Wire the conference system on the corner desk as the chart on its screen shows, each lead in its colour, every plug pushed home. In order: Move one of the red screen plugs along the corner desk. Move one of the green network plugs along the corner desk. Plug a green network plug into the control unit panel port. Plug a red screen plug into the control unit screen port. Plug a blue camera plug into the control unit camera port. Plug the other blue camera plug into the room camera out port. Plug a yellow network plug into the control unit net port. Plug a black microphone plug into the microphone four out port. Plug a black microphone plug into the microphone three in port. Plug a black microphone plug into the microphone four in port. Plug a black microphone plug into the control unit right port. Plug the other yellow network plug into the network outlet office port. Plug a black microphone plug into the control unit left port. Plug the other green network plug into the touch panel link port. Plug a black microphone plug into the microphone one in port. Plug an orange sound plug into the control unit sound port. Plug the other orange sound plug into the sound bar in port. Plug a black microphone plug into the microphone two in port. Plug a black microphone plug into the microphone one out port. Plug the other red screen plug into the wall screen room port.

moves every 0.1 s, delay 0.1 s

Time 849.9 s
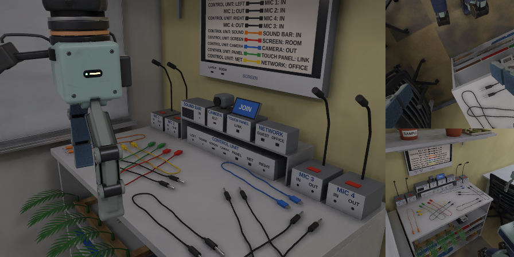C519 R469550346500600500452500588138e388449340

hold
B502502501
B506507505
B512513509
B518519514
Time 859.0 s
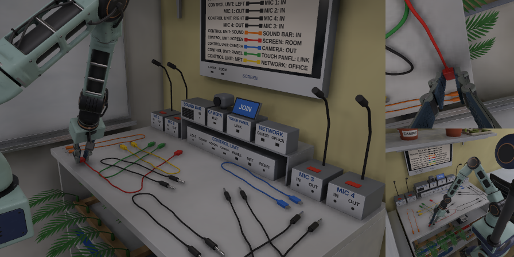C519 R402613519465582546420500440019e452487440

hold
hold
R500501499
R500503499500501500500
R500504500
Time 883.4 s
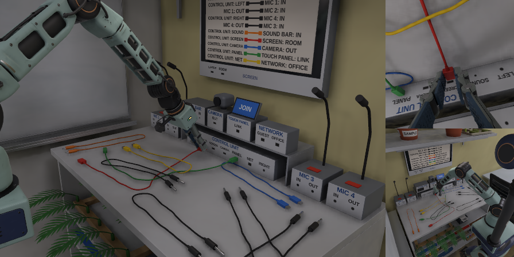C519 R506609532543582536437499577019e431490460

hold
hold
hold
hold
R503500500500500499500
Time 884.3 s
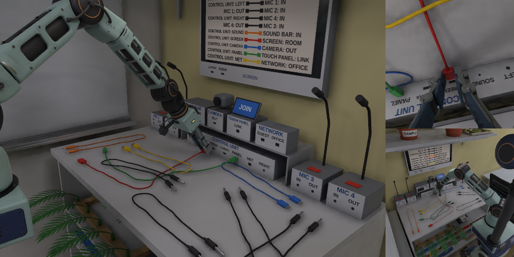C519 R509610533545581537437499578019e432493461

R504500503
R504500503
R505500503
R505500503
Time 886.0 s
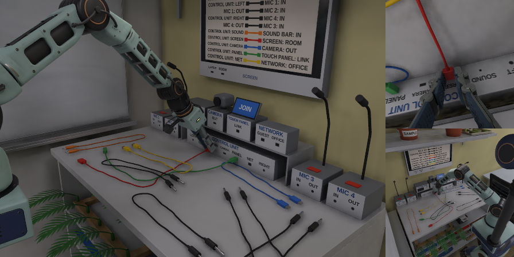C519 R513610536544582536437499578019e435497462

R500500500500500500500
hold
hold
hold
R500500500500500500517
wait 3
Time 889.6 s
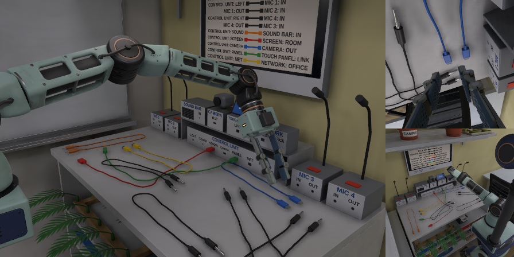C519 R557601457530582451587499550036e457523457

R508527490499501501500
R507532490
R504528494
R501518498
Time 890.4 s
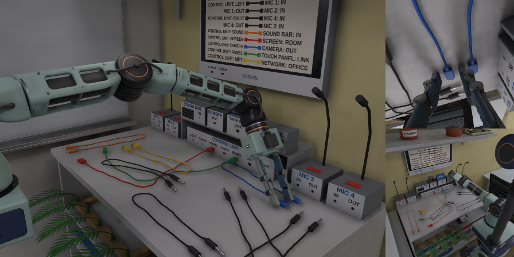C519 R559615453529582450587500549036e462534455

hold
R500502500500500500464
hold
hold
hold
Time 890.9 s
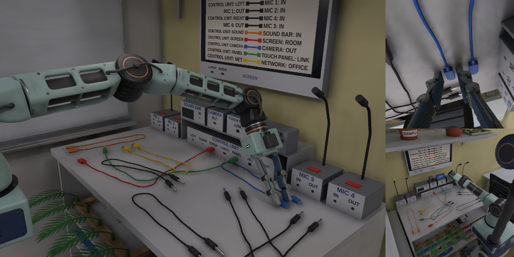C519 R559615453528582450587500549021e462534455

hold
hold
R500493502501499501500
R498479504
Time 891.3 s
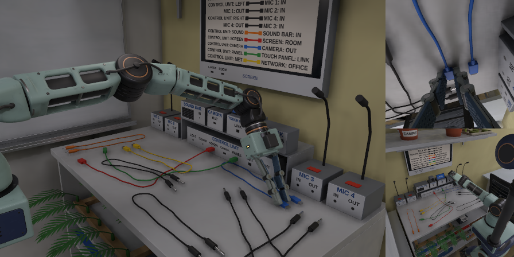C519 R559615453528582450587500549016e462534455

R492471512502494502500
R483474523503485506500
R478483530504478508500
R476492532505475508500
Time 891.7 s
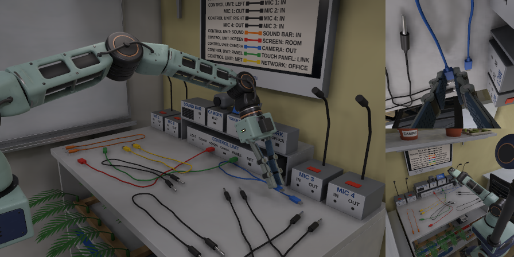C519 R554605460531585458578503563016e456521458

R476497533505475507500
R476498533504475506500
R476499532504475504500
R476499532504474503500
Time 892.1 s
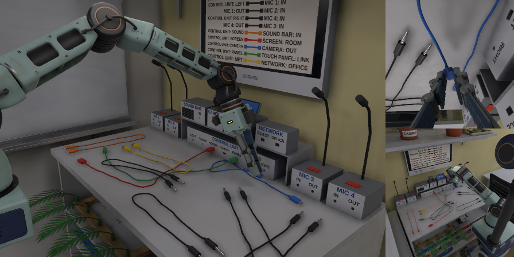C519 R543603475535591477548504588016e446505459

R476499532504474502500
R477499532504475501500
R477500532504475499500
R477499531503474498500
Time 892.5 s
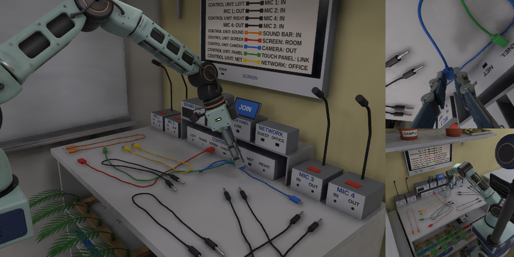C519 R533603489539592497510499600016e440493456

R477499532503474496500
R477500532503474495500
R477501531502475494500
R477501532502475493500
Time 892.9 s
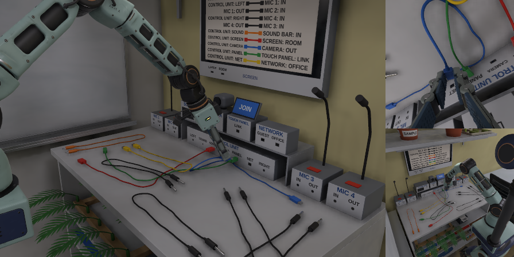C519 R522603503543589518470496595016e437485452

R480504533502477492500
R486510534502479491500
R493516529501484493500
R504518519501492497500
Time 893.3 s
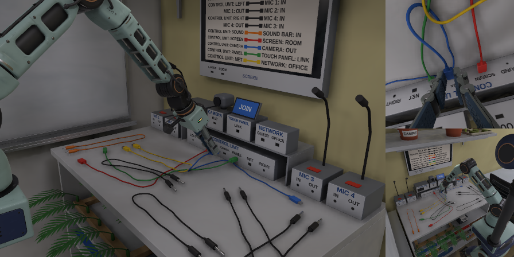C519 R514606517545582535439500580016e436485452

R508514509
R504507503500500500500
hold
hold
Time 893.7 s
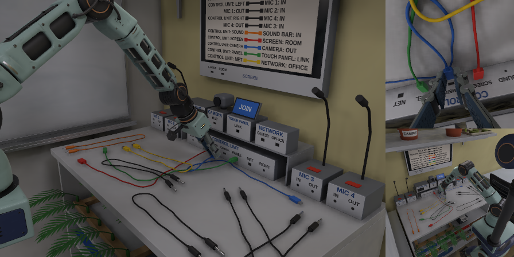C519 R516610521545581537436500577016e440490454

hold
R502500500
R504500500501500500500
R505500499
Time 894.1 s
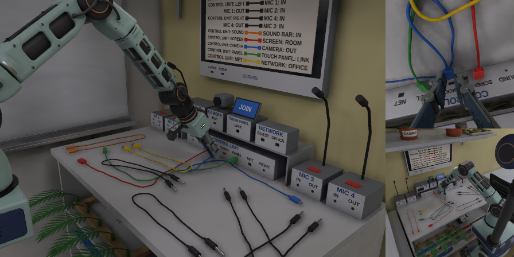C519 R517610521545581537437500577016e439490454

R506499500
R505499502
R505500503
R504500504
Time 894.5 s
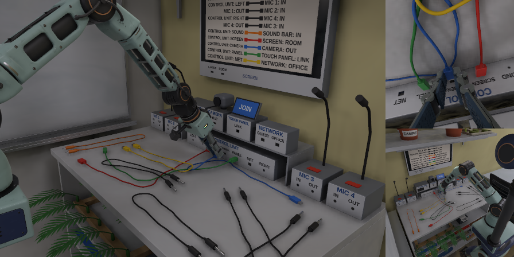C519 R519610522545581537437500577016e442491454

R504500504
R504500503
R505500503
R505500504
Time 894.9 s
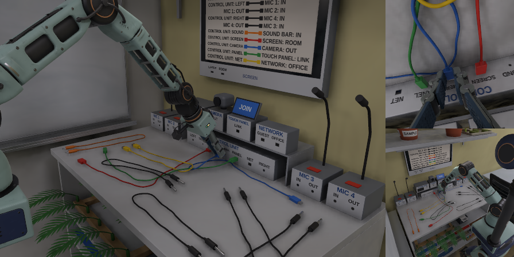C519 R520610523545581537437500577016e443492454

R506500505
R507500505
R508500506501500499500
R510500507
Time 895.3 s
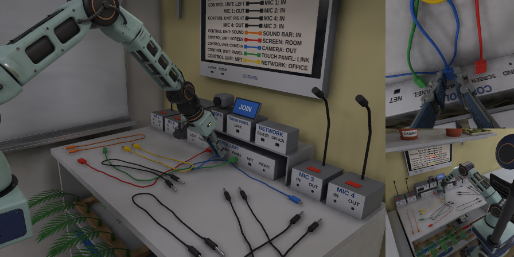C519 R521610524544582537437500577016e443493454

R509500506
R511500508
R501501501501500499500
hold
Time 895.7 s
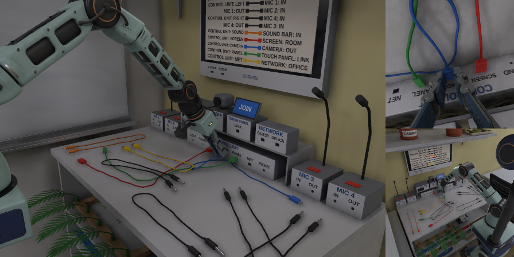C519 R522610524544583536437500577016e445495454

hold
hold
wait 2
R500500500500500500500
hold
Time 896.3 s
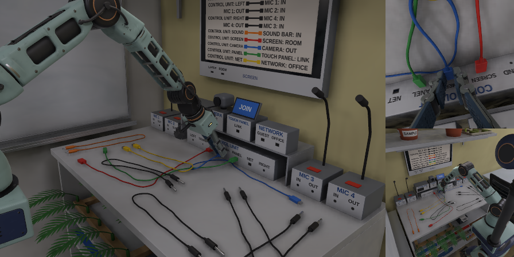C519 R522610524544582537437500577016e444494454

hold
hold
R500500500500500500520
hold
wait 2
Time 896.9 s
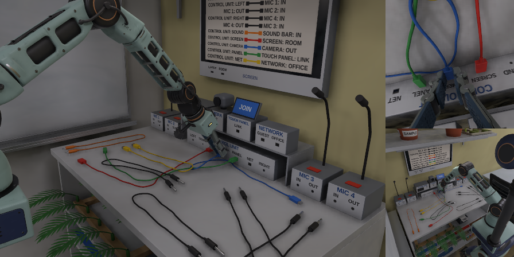C519 R522610524544582537437499577016e444494454

hold
hold
hold
hold
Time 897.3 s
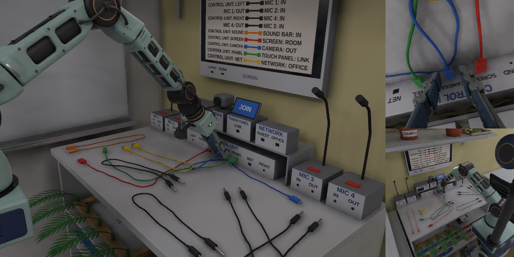C519 R522610524544582537437499577036e444494454

R499497499
R493486494501500499500
R491476485500503499500
R499474474499510502500
R509480467498517505500
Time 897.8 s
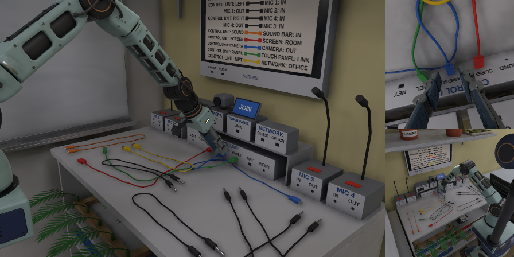C519 R520605521546581536438500579036e440488452

R519490465497522506500
R524497467496524505500
R526500468496524503500
R527501468497524501500
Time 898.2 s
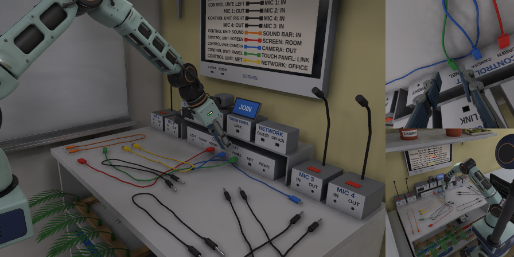C519 R527599507548586519464499593036e436486453

R527500468497524500500
R526500469497524499500
R526501469497524497500
R527502468497523496500
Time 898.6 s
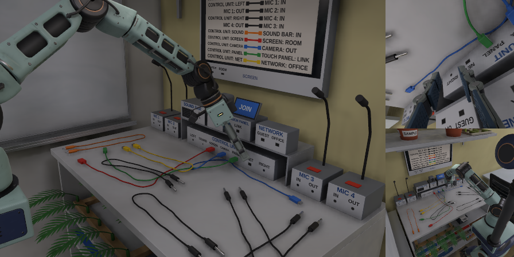C519 R539599492550587497500503600036e436494460

R527502468498523494500
R527501467498523493500
R526501469498522492500
R526502470498521491500
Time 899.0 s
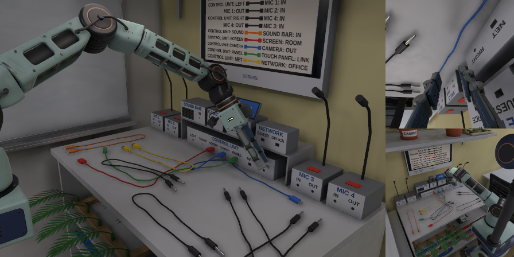C519 R551600478551583476536505593036e440507464

R525503471497520491500
R522502473498518491500
R516502480499512492500
R510501487499508494500
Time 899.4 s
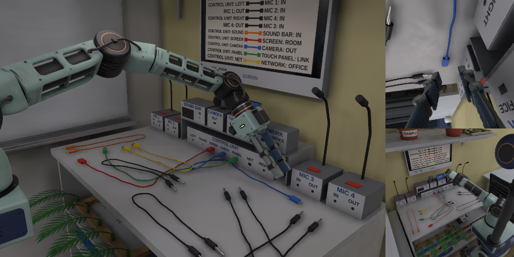C519 R562601465551575457563501578036e448522464

R505500494499504497500
hold
hold
hold
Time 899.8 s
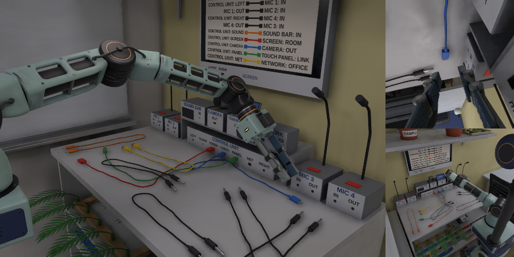C519 R565601462551572453569499573036e450526463

R506514495499501501503
R510527490
R509532491499501501500
R505527496
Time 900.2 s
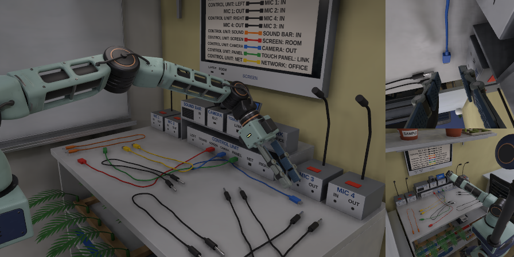C519 R567607460550572451570500572039e454531461

R502520498
R501511499
R500504500
hold
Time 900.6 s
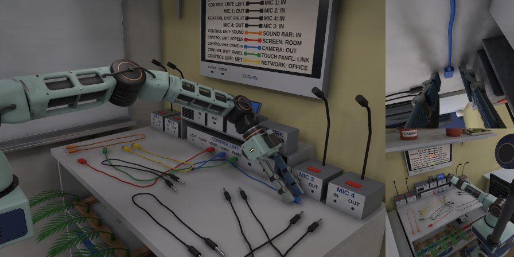C519 R568615458550572451570501572039e457538460

hold
R500502500500500500490
R500502500500500500490
R500502500500500501490
R500502500501500501470
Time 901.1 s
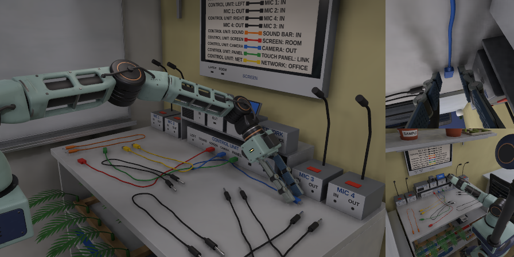C519 R568615458550571451570500571030e456538460

hold
R499502499500500500500
R500502500
hold
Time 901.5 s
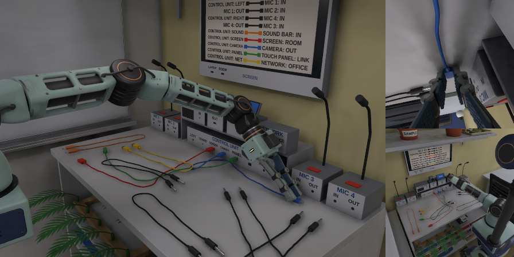C519 R568615458550572451570500572016e456538460

R499494501
R497481503500499501500
R490469511501495503500
R477468521502489506500
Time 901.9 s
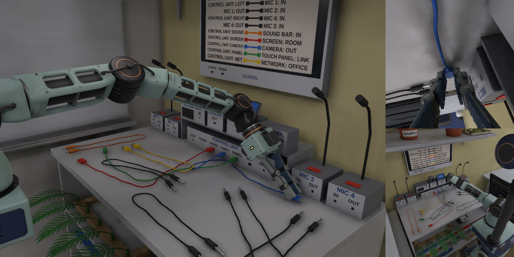C519 R568612459550572452569500572016e455535461

R468474529502483507500
R464482534502480508500
R464487534503479508500
R464488534503478507500
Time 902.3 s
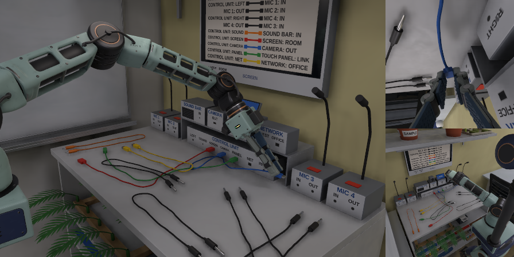C519 R555601471552578467550503586016e442513466

R463488534503478505500
R463489534502478504500
R464489533502478503500
R464489534503478502500
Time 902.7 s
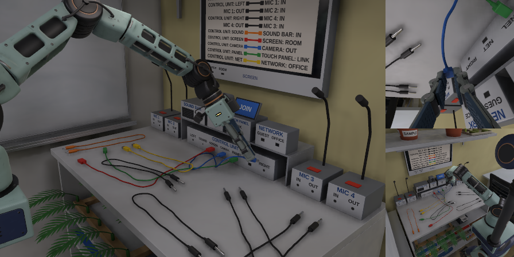C519 R539596486554583488518502598016e430495463

R465490534503478500500
R465490534502477499500
R464490534502478498500
R464490534503478496500
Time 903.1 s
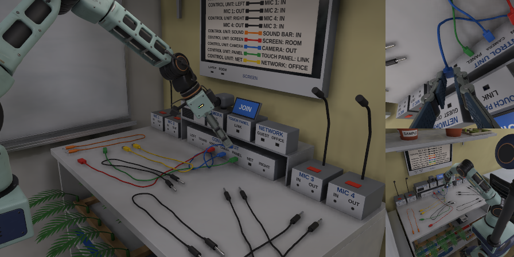C519 R522591501555583511483499598016e423482456

R465491535503478494500
R466491536502478493500
R474493537502481493500
R488495539502484494500
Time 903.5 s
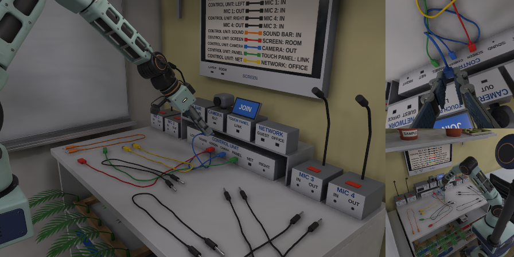C519 R507587516554577532451498587016e416475452

R502498535502489496500
R512501524501495498500
R513502513
R507501504
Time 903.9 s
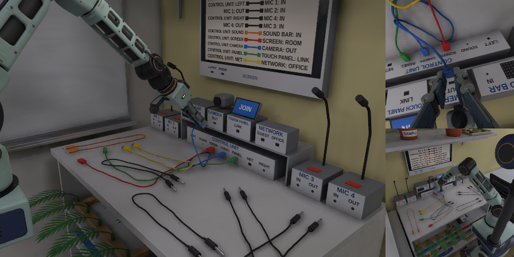C519 R506586531553573543437501578016e419478455

hold
hold
hold
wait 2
R501499500
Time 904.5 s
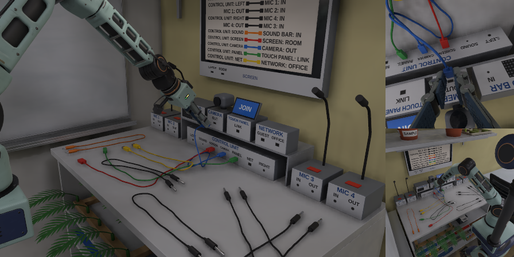C519 R507586532553573543437500577016e420479455

R504499500
R506499501501500500500
R506500501
R505500501
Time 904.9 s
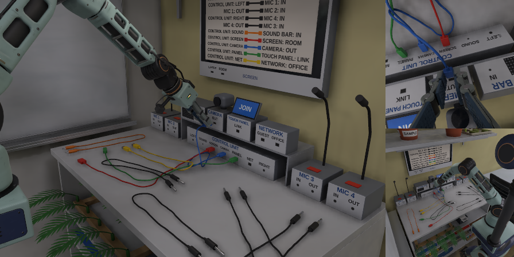C519 R509585532553573544437500578016e422479455

R504500502
R504500503
R504500503
R504500503
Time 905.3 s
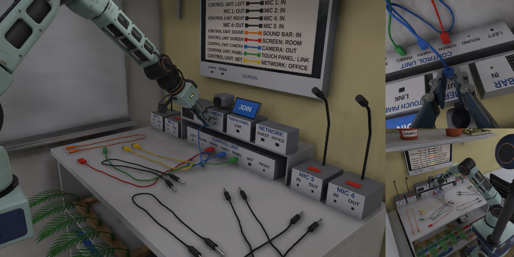C519 R511585533553573544437500578016e424480455

R504500503
R506500504
R507500505
R507501505
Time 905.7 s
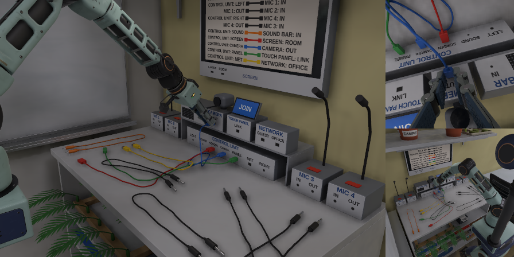C519 R512585534553573543437500577016e425481455

R508501506
R509501506
R509500506
R511500507
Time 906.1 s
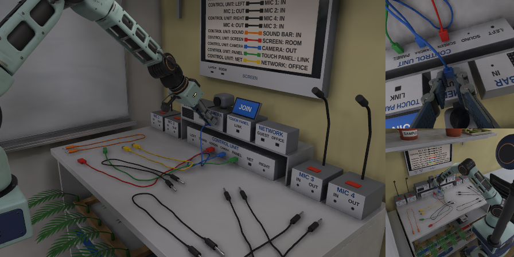C519 R513585535552574543437500577016e427482455

R501501501501500499500
hold
hold
hold
